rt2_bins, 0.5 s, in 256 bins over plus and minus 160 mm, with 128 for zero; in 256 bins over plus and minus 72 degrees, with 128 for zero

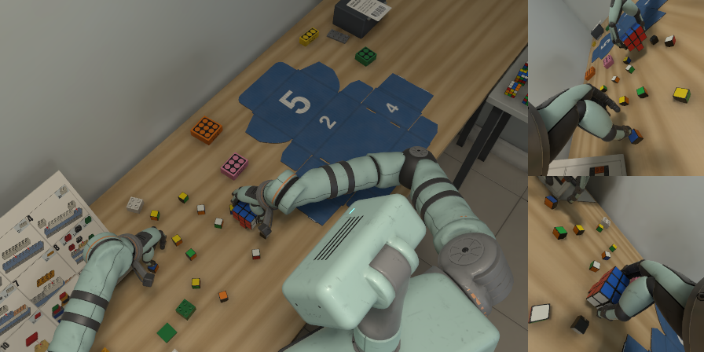R 510 -17 59, 0 0 -100, 92 38 0, 50, tips 13 8 105, 20 71 105, 5 71 105. L 518 215 60, -2 -3 -100, -62 78 -1, 19, tips 13 -18 105, 13 -61 106, 6 -37 62. Base. Camera -49 247 1185, 47 -26 -84, -49 -87 -1

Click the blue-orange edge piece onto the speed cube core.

0 128 128 128 128 128 128 145 128 127 129 128 129 128 128 129 129 133 147 128 124 133 130 197 128 128 128 128 128 128 128 128 128 128 128 128
